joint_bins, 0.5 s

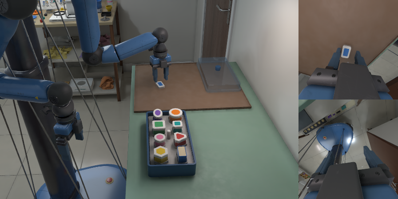R joints 4 -49 142 0 -93 -4, 150 -221 91, 0 0 -100, 0 -100 0, 94. L joints 28 -8 114 1 -106 -84, 348 352 66, 1 -2 -100, -83 -56 0, 46. Torso joints 737. Base. Camera 607 -883 793, -21 80 -56, 97 23 -3

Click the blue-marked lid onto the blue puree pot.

127 128 128 128 128 129 255 138 129 125 127 129 113 125 128 128 128 128
